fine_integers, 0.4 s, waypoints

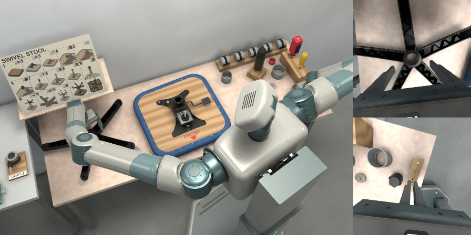R 210 -536 62, 0 0 -100, -98 20 0, 9. L 712 418 92, 0 0 -100, 1 -100 0, 122. Base. Camera -286 512 1784, 42 -26 -87, -58 -82 -4
20991,-53641,6217,-19903,24280,28,935,71220,41759,9206,-31407,-127,31,12200,0,0,0

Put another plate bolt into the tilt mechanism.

29232,-40572,9816,-19927,24275,18,15,71255,41766,9163,-31423,-127,36,12200,-6,2,5
